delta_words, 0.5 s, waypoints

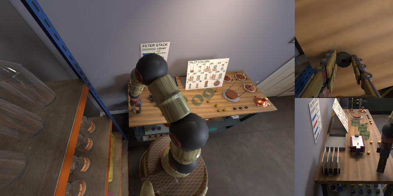R -88 893 451, 0 100 0, 98 0 -20, 33. Base. Camera 924, 0 83 56, 100 0 0

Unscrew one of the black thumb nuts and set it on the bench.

R left 1 down 6 tipaway 0 open 17
